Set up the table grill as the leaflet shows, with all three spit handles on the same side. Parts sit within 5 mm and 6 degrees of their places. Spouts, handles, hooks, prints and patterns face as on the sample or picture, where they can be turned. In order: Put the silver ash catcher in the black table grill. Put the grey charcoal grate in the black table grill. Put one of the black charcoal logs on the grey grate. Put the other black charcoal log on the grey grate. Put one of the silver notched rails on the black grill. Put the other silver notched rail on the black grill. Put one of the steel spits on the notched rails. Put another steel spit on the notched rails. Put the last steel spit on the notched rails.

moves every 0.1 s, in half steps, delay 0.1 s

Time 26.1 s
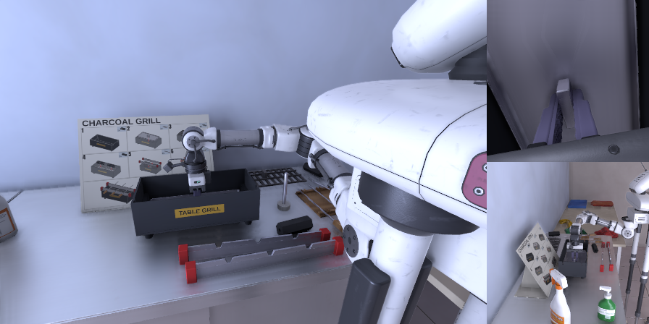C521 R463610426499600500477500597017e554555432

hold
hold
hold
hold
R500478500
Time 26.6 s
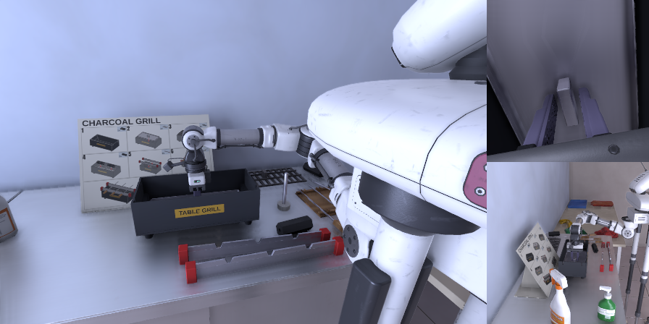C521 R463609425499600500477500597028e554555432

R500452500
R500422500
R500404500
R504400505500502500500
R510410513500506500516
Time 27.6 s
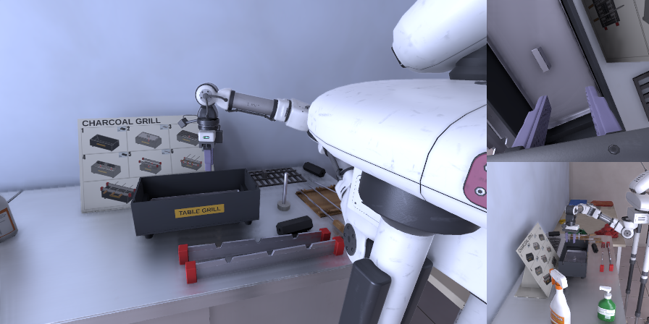C521 R474579439497600500504501600044e562541428

R570508590502550503500
R571510589502550503500
R571510589501550504500
R571510589501550504500
R571512589502552503500
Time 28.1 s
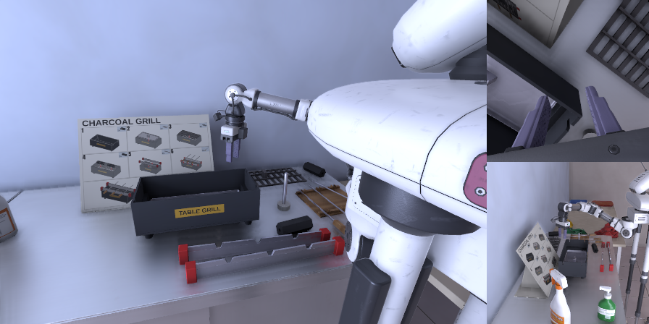C521 R493581463493600502548501588044e577542428

R571512589504552502500
R570514590504550502500
R570518590504548502500
R570526588505548504500
R566538583505546504500
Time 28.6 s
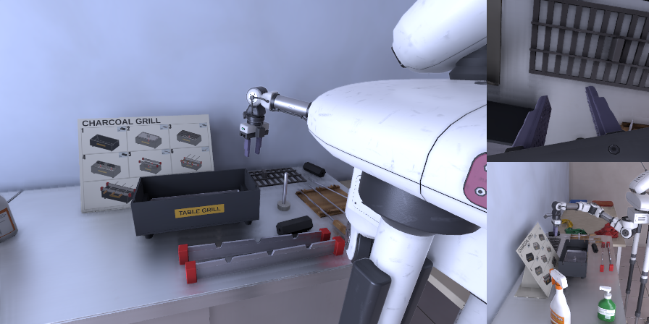C521 R511585487493599508582501557044e585544427

R562552576504544502500
R548570561503536500500
R536580545504526499500
R522574526503514500500
R510556513503506500500
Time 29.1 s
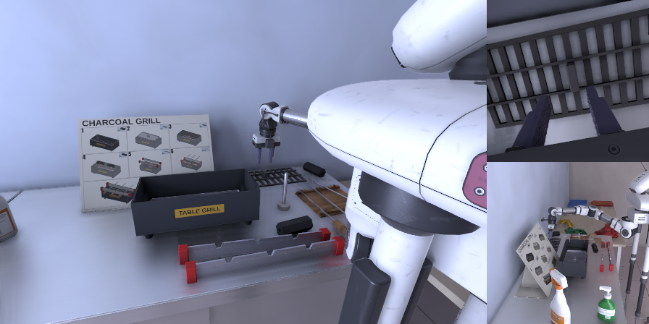C521 R525601503495599513596501528044e588552429

R502530503
R500510500500500500500
hold
hold
R499518506
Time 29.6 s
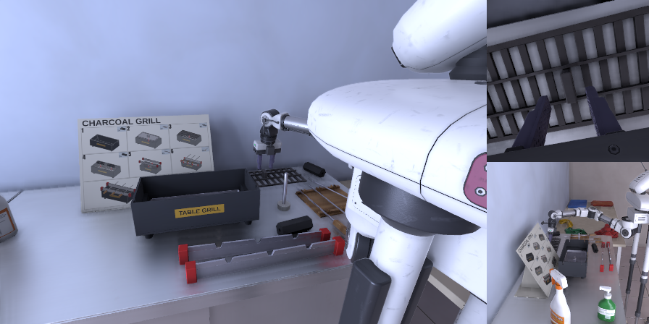C521 R525607504495599513596501527044e590555430

R498534511
R498538511
R499530506
R498524501
R500520500
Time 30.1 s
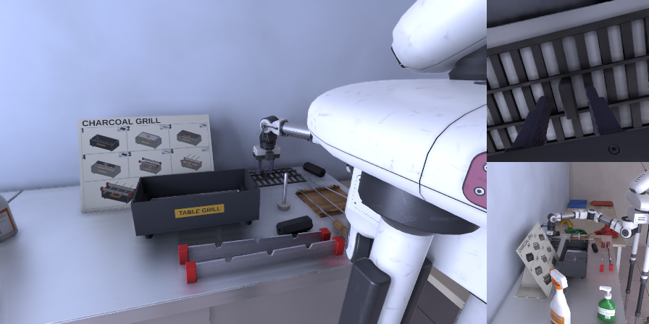C521 R525614506495599513596501527044e589559431

R500512500
hold
R500500500
R500500500500500500460
R500500500500500500460
R500500500500500500460
hold
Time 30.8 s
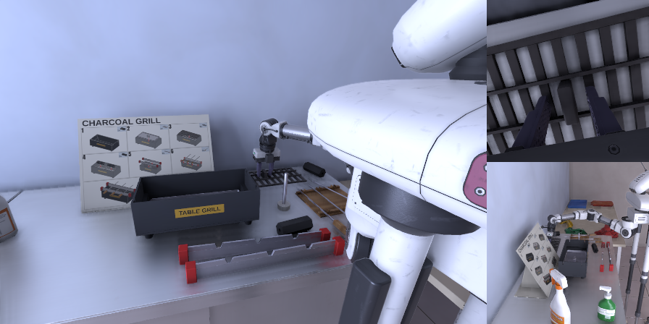C521 R525617506495599513596501527044e589560431

R500500500500500500462
hold
hold
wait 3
R500478500
R499452498
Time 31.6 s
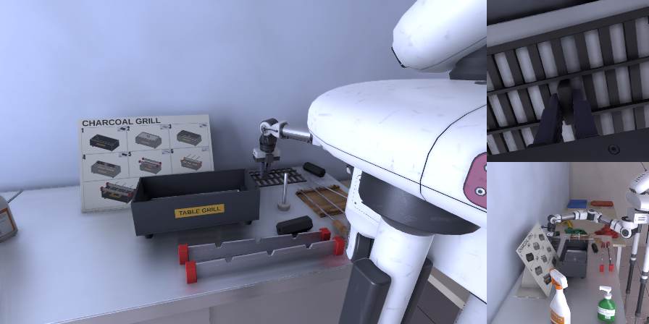C521 R525616506495599514596501527014e589560431

R501414494
R502382486
R504374475
R503382463
R504398445
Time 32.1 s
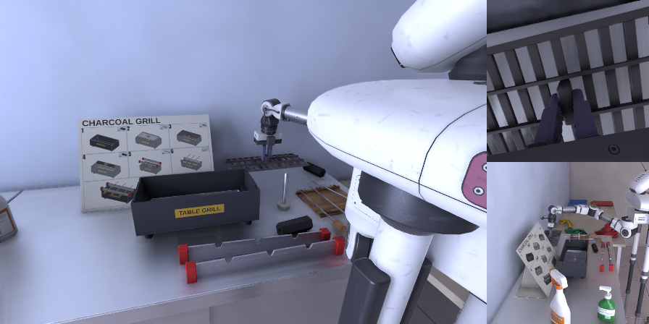C521 R525594502495599513596501527014e588550429

R504408428e535470477
R500426410e544480475
R495446399500502500500
R487466392e542486476
R476478391e532504489
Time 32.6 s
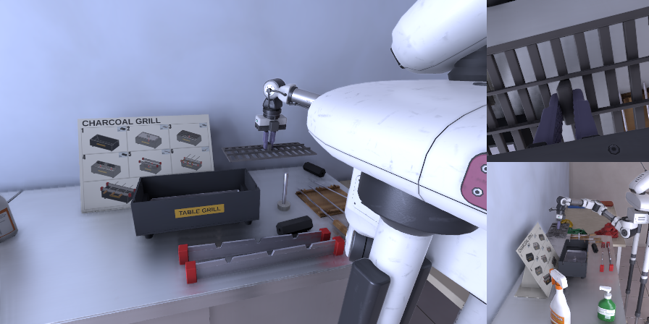C521 R525576481496599513597501526014e597541422

R458488397
R441494404500500500500
R424494414
R411492424500500500500e445498521
R404492434e429512532
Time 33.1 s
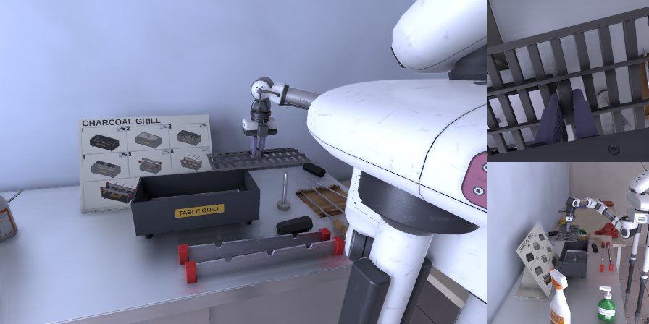C521 R511575456496599513597500525014e598539420

R400494442
R399494445498500501500
R401492444
R404494442501500502500e415492506
R406496440e410514512
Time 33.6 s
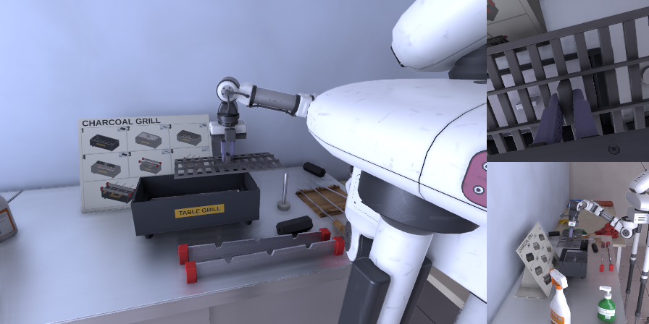C521 R485575441496599512597501524014e577538426

R411502437e410520510
R419508438e421510501
R443516453500500500500e445504496
R465518469e466504498
R486512485e487504500
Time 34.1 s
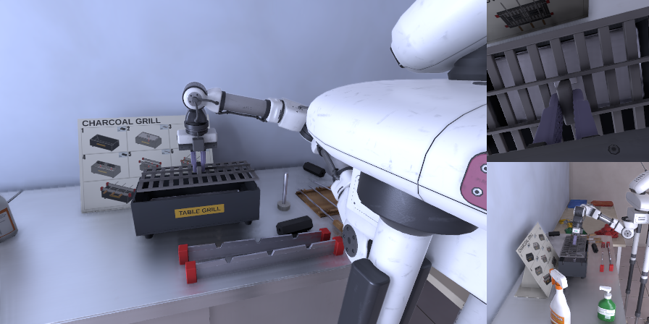C521 R465579427496599513597501523014e556541427

R496500495e500500500
Re502498499
hold
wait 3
R503490498
hold
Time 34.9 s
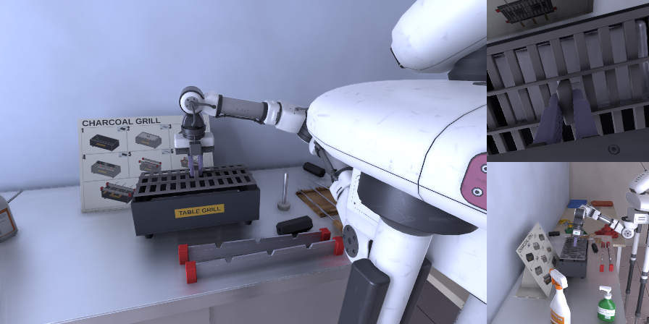C521 R463580426496599513597501524014e554542427

hold
hold
R500506497
R500520497501500502500
R502536499
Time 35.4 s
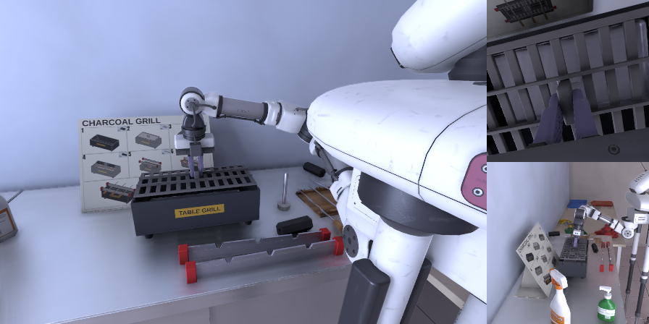C521 R464582425496599513597501524014e554542427

R502544499
R500544497
R502540499
R502530499
R502520499
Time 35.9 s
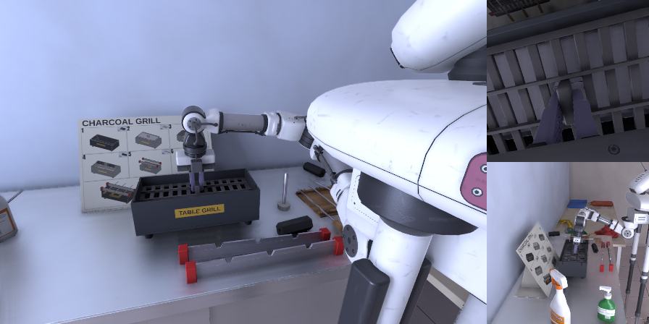C521 R464595426496599513597501523014e555547430

R500512497
R500508497
R502502499
hold
hold
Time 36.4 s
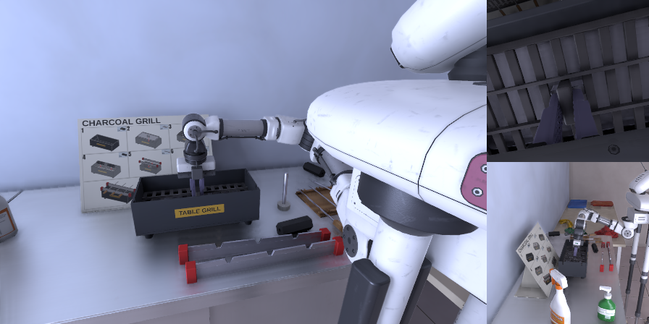C521 R464599426496599513597501524014e556549431

R500500500500500500514
hold
hold
hold
R502500499
hold
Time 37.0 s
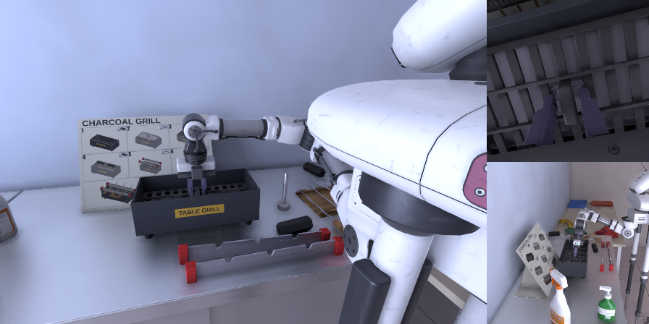C521 R464599425496599513597501524028e555549431

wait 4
R498502501
hold
hold
hold
R500478500
R500452500
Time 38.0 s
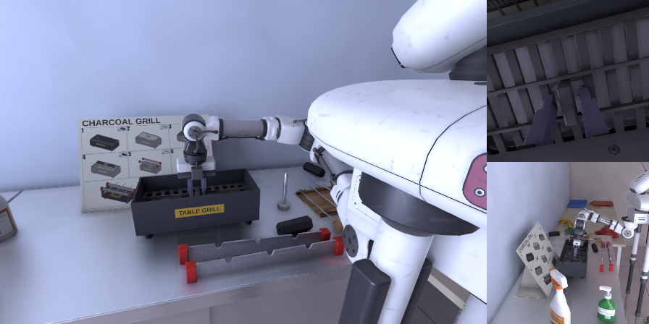C521 R463599426496599513597501524028e555549431

R501424502
R502406503
R517402512
R532410523501498502540
R554434542502496503540
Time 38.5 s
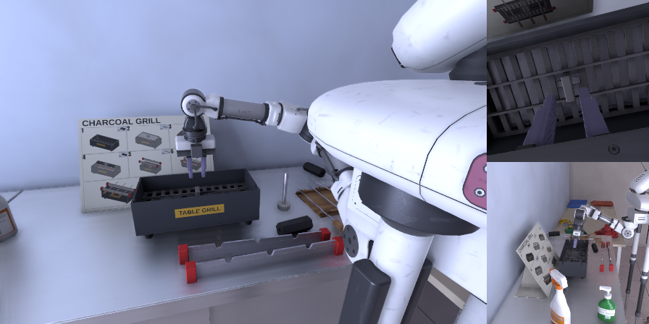C521 R465580426496599513597501524028e556541427

R572460556503496500540
R583486565502494499540e575512507
R587506567503494498540e579522509
R587520567503494498527
R588526564503494500500
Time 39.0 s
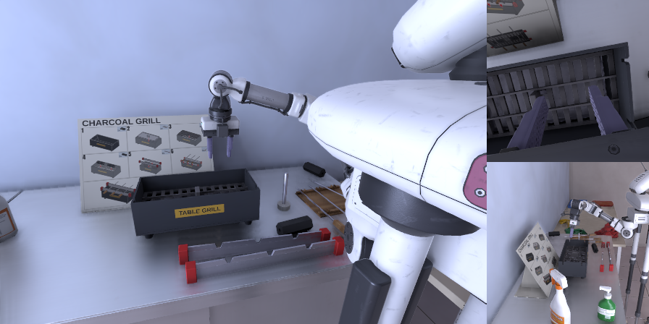C521 R483571441494599515596501528058e573540427

R585530564503494500500
R585530564503494500500
R585530564503494500500
R586530566
R586528566503494500500
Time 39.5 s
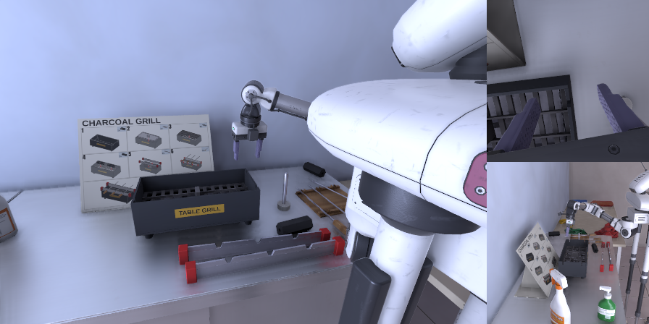C521 R506578458493598517594501533071e594548426

R585528564503494500500
R585530564503494500500e550536487
R585530564503494500500e548538487
R583530565503494500500
R585528564503494500500
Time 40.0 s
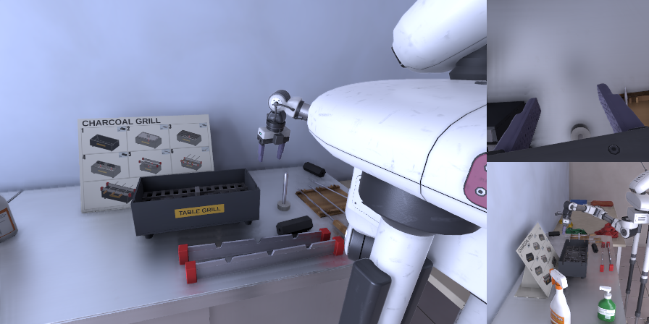C521 R529586475491598519592501539071e609557423

R586528566503496500500
R585530564501496502500
R583530565503494500500
R583530565503494500500
R585528564503494500500
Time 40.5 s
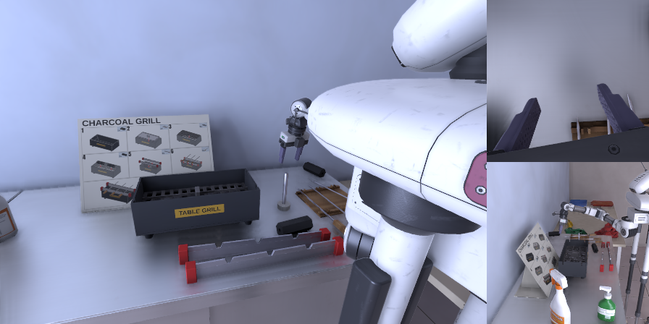C521 R551594493489597520590501543071e618564419

R586530566504494502500
R586530566504494502500
R583528565503494500500
R579528563503494500500
R573528558503496500500
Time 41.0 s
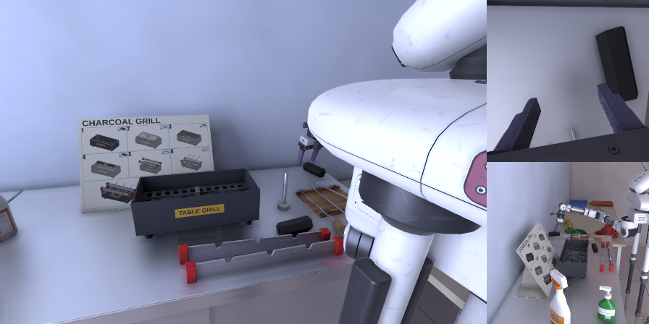C521 R574601510487597522588501548071e619569418

R562522546503498500500
R544514532503498500500
R522506519
hold
hold
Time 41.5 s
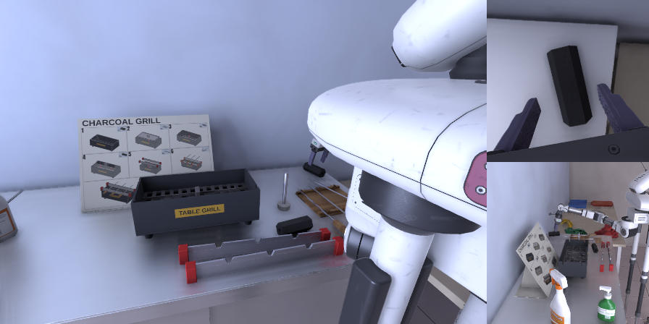C521 R588606521485596523586501551071e616571421

hold
R496520508
R492538513499498498500
R492546513
R496538508
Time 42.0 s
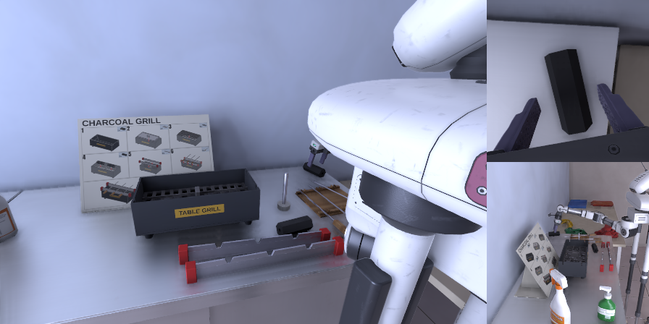C521 R587610522486596523586500551071e615573422

R500528503
R500522500
hold
R500504500
hold
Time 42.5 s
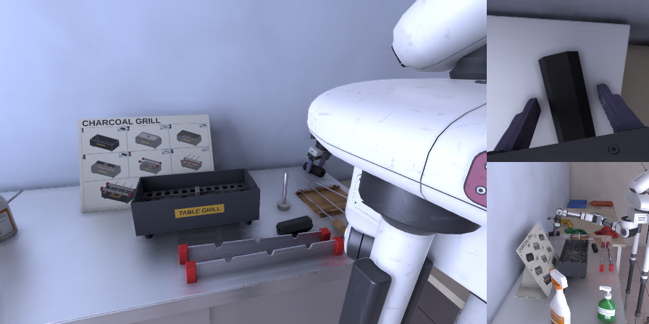C521 R587617523486596523586500551071e614576423

R500500500501500502460
R500500500500500500460
R500500500500500500460
hold
hold
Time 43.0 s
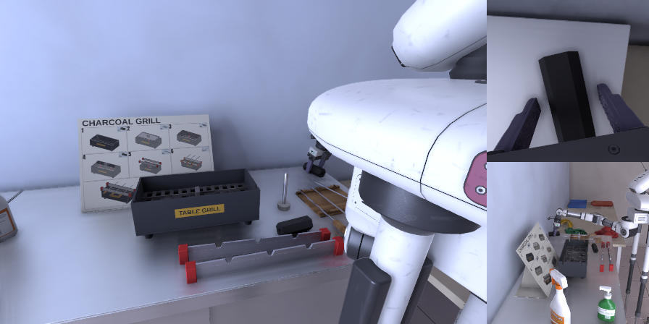C521 R587617523486596523586500551068e614576423

R500500500500500500460
R500500500500500500460
R500500500500500500490
R500500500500500500490
R500500500500500500490
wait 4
R498478497
R492454493500498500500
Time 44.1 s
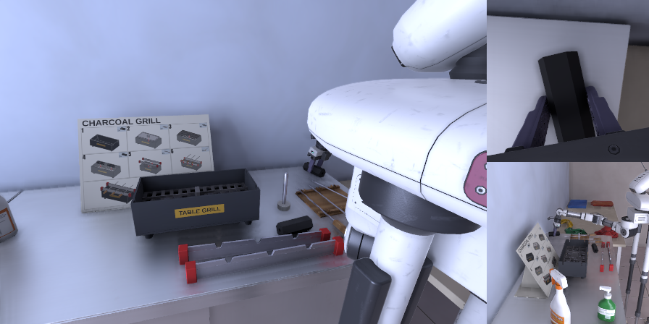C521 R586617523486596523586500551044e614576423

R477430479500492500500
R460424463500484500500e510476490
R442428446500478500500
R428442436498476501500
R420454430498472501500
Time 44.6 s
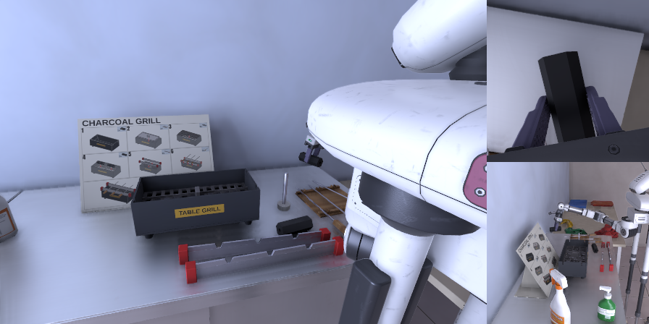C521 R577600514483596522579500562044e617570421

R418464426500470500500
R417470425500470500500
R417472425498470501500
R414472424498470501500
R414474424498470501500
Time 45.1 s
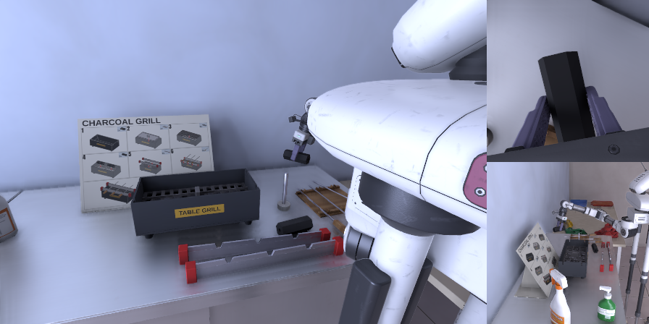C521 R555591495478596516560500580044e620567418

R416474423498470501500
R417474425500470500500
R417474425500470500500
R414474424498470501500
R417474425498470501500
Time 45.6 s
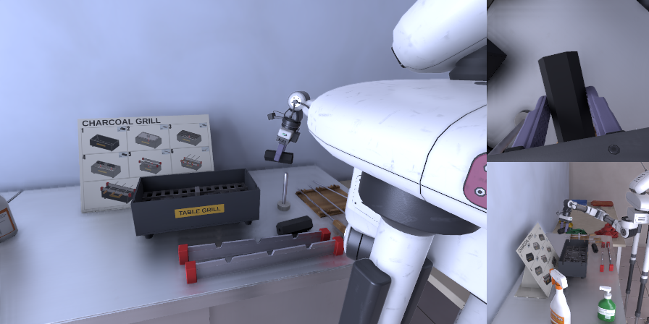C521 R533584475475596510536500593044e616564420

R417474425500470500500
R417472425500470500500e455490523
R417474425500470500500
R417474425498470501500
R420476425500470500500
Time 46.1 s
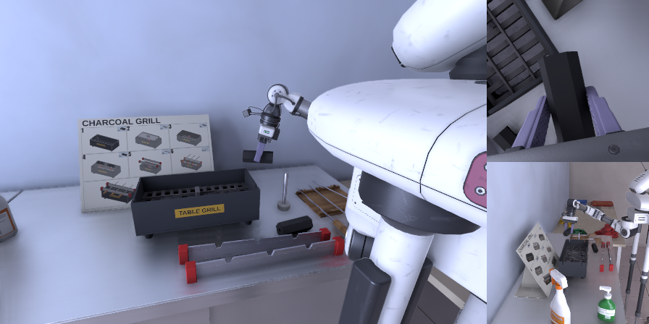C521 R511577455473596503510500600044e605560425

R418480424500470500500
R417488425500470500500
R420502430498472501500
R431518437498474501500
R452532456498482501500
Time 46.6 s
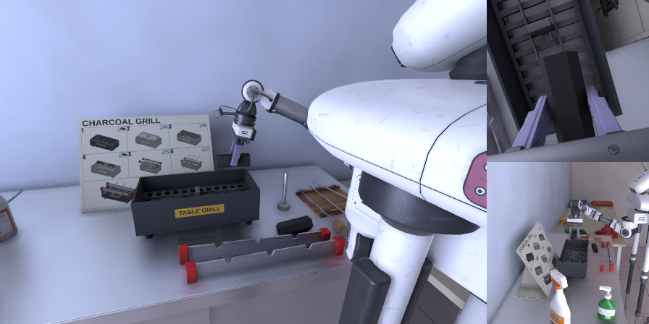C521 R490575435474596496483500599044e589556430

R475538476500490500500
R491526492
hold
hold
hold
R501516502
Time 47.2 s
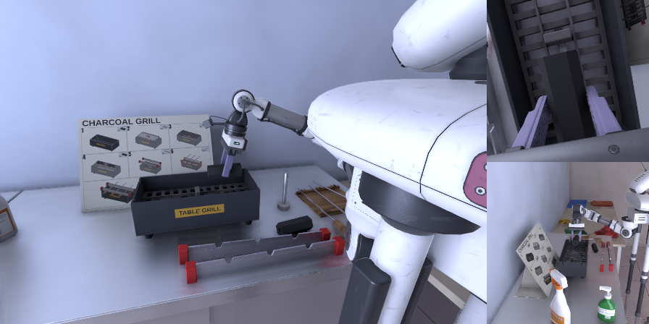C521 R485581431474596494477500597044e584559432

R500534500
R502552499
R502556499
R500552500
R500540500
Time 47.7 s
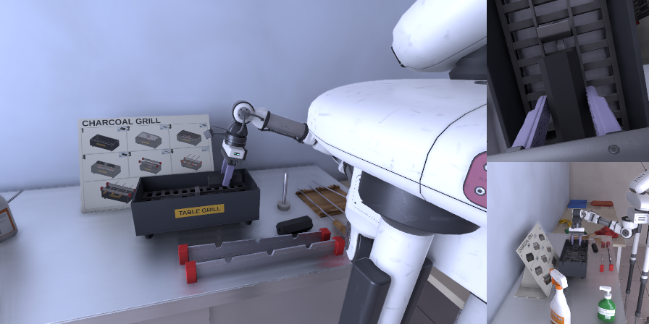C521 R485591431474596494477500597044e586564433

R500530500
R500520500
R500510500
hold
hold
